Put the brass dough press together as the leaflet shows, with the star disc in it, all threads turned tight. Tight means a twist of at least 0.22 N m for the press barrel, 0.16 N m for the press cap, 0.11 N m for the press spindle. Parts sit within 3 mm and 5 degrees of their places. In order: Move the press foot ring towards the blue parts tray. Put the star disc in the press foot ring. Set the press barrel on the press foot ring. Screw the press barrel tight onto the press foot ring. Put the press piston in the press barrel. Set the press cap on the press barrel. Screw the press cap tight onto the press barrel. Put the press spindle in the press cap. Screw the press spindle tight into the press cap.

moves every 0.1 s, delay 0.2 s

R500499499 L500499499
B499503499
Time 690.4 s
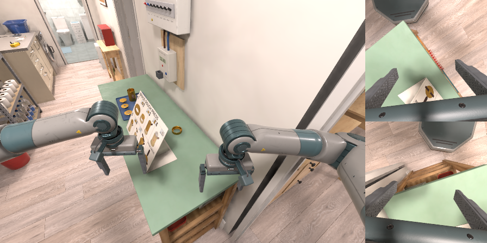C541 R533641320500600500400500496128e616590319 L445636334500600500400500496128e366578306 E497540

B498512497
B496524493
B494535489
B492545486
B491555485
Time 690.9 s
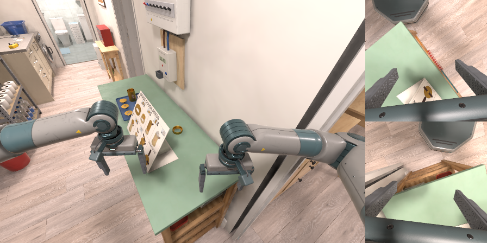C541 R532641320500600500400499496128e615590319 L445636334499600500400499496128e365578306 E497540

B490562483
B490565481
B490567479
B489567480
B489565481
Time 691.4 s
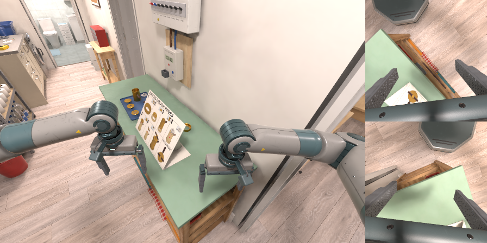C541 R533641320500600500400500496128e618590321 L446636334500600500400500496128e369578306 E497540

B490560482
B492554484
B493545487
B494534490
B496523493
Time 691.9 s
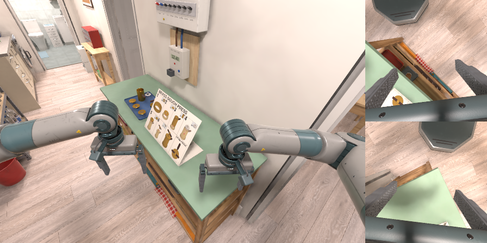C541 R533641320500600500400500496128e619590320 L446636335500600500400500496128e369578307 E497540

B498511497
B501504499
B503503500
B506506499
B509510498
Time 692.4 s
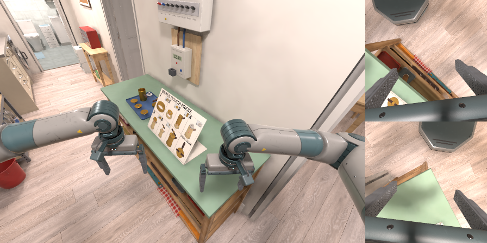C541 R533641320500600500400500496128e616590319 L446636335500600500400500496128e367578307 E497540

B513514498
B515517498
B518519497
B521522496
B524526496
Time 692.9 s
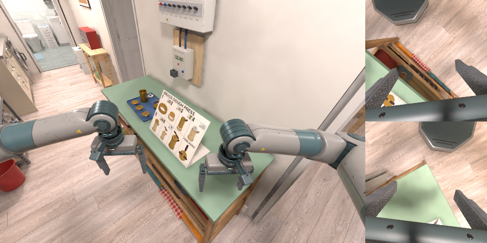C541 R533641320500600500400500496128e616590318 L445636335500600500400500496128e367578306 E497540

B526528496
B529531495
B532534495
B534537495
B536539494
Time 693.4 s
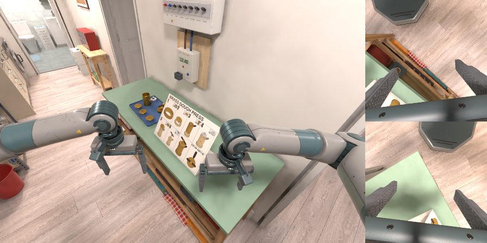C541 R532641320500600500400500496128e617590318 L445636335500600500400500496128e367578305 E497540

B538541494
B540543493
B542545493
B544547493
B546549493
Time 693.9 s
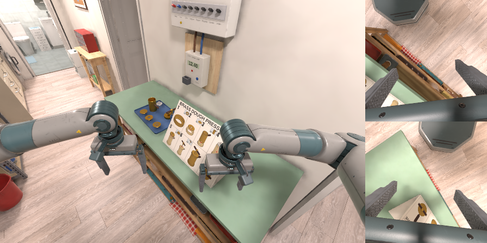C541 R532641320500600500400500496128e617590317 L445636335500600500400500496128e368578304 E497540

B548551492
B549552492
B550554492
B551555492
B552556491
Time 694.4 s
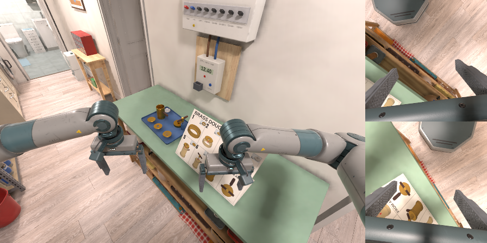C541 R533641320500600500400500496128e618590317 L445636335500600500400500496128e369578304 E497540

B553556492
B553557492
B554557491
B554558491
B555558491
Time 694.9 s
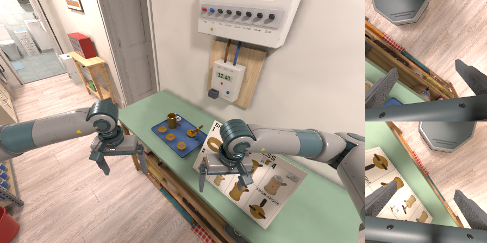C541 R532641320500600500400500496128e618590316 L445636334500600500400500496128e369578303 E497540

B554558491
B554558491
B553557492
B553557492
B552556491
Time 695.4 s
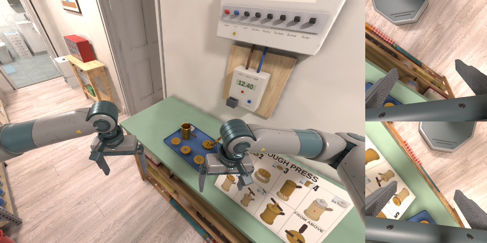C541 R533641320500600500400500496128e618590316 L445636334500600500400500496128e369578303 E497540

B552555491
B551553492
B549553492
B548551492
B546550493
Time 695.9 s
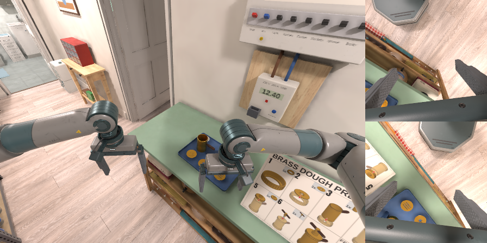C541 R533641320500600500400500496128e618590316 L446636334500600500400500496128e369578304 E497540

B545548493
B543546493
B541544493
B539542494
B537539494
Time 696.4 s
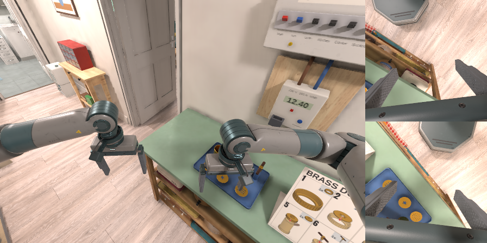C541 R533641320500600500400500496128e616590319 L446636334500600500400500496128e366578306 E497540

B534537495
B532535495
B530532495
B527529495
B524526496
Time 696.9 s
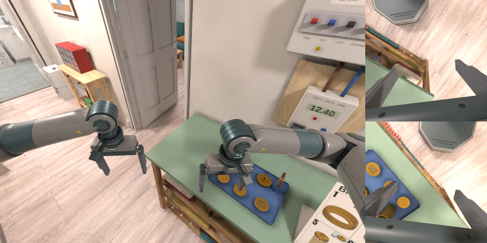C541 R533641320500600500400500496128e617590317 L446636334500600500400500496128e368578304 E497540

B522523496
B519520497
B516518497
B513515498
B510511498
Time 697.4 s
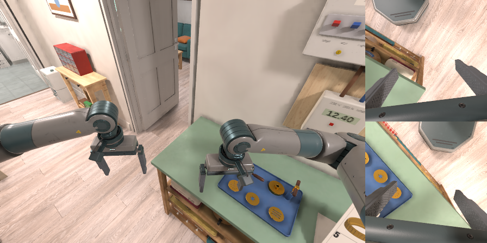C541 R533641320500600500400500496128e617590318 L446636334500600500400500496128e367578305 E497540

B507508499
B505505500
hold
hold
hold
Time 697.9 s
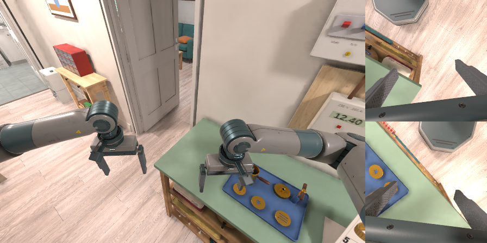C541 R533641320500600500400500496128e616590318 L446636334500600500400500496128e366578306 E497540

hold
hold
hold
E496501
E477506
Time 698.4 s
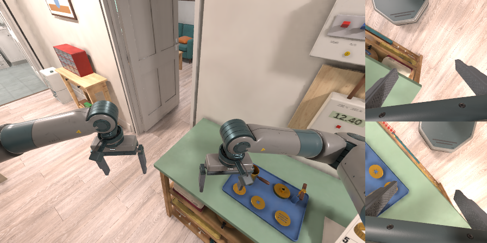C541 R532641320500600500400500496128e615590319 L445636334500600500400500496128e366578307 E497540

E445515
E411525
E386532
E377534
E388531
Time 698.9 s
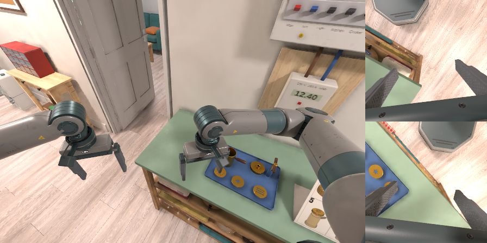C545 R511640326500600500404500473128e592588344 L423635320500600500404500473128e352577275 E484544

E417523
hold
hold
hold
hold
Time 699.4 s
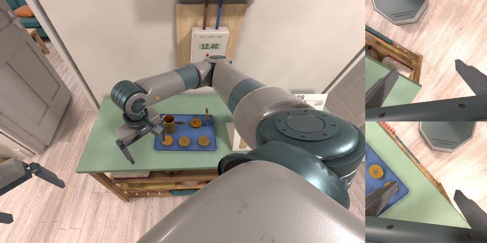C552 R465637323500600500427500432128e529586376 L390632277500600500427500432128e347574204 E457552

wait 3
R508488504500502500466e507481507
R516477511500505500500e517468511
R532468523500509500500e541461514
R547467533500512500500
R559470541500514500500
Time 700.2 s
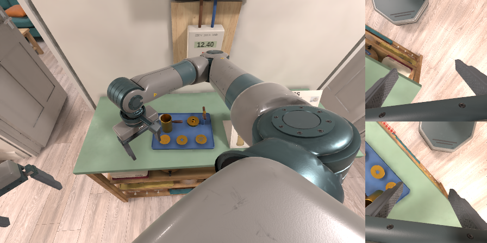C552 R466634324500600500426500432094e529582378 L389632276500600500428500431128e348574202 E456552

R565474546500515500500
R567478548500516500500
R568482548500516500500
R568484549500515499500
R568486549500515499500
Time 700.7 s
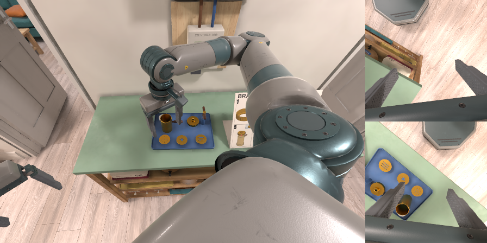C552 R487623339500600500415500447094e561568379 L389632276500600500428500431128e347574202 E456552

R568488549500515499500
R569489549501516500500
R569490549501515500500
R569491550501515500500
R569493550501515499500
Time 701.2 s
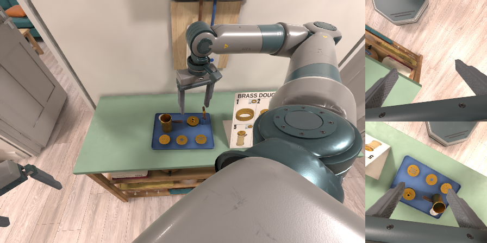C552 R511618357500600499407499464094e598557364 L389632276500600500428500431128e347574202 E456552

R569494550501516499500
R569495549501516499500
R569495550501516499500
R569496549501515499500e521489474
R569498549501515499500
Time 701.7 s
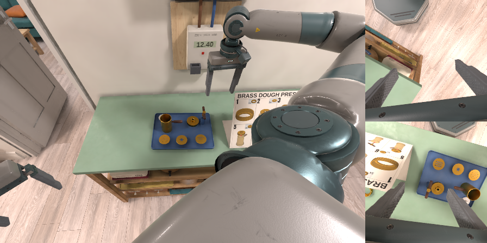C552 R541615380499600499401499487094e619545346 L389632276500600500428500431128e347574202 E456552

R568499549501515500500
R569501549501515499500
R569502550501515499500
R569504550501516499500
R568507549501516499500
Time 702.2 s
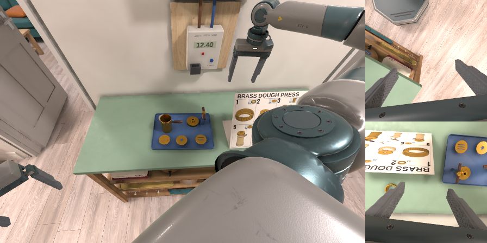C552 R568616400499600499400499508094e625542337 L388632276500600500428500431128e347575202 E456552

R567510549501516499500e490511515
R566514548501515499500
R563521546501515499500
R551537538501515499500
R537554528501515499500
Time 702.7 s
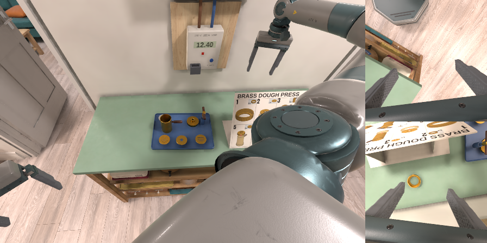C552 R596618420499600499404499530094e623543340 L388632276500600500428500431128e347574202 E456552

R521569516501515498500
R509578507501515498500
R502583501501515499500
R499585499501516499500
R499585498501516499500
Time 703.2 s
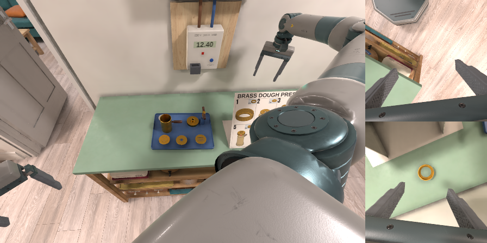C552 R611639431499600499413500549094e616550349 L388632276500600500428500431128e347574202 E456552

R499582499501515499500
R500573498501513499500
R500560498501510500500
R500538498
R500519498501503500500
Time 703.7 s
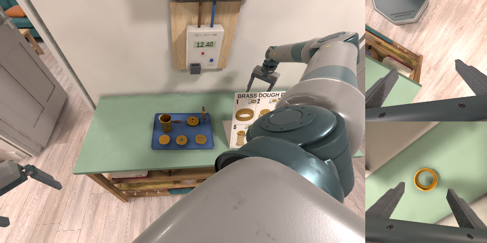C552 R611673431500600499425500566094e606563358 L388632276500600500428500431128e347574202 E456552

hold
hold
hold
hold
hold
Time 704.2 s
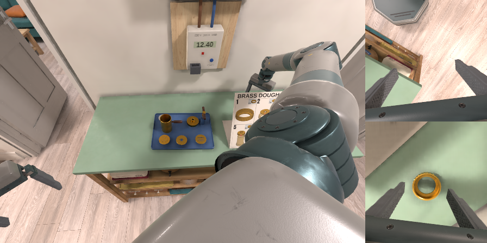C552 R611683431500600500429500570094e602569360 L388632276500600500428500431128e347574202 E456552

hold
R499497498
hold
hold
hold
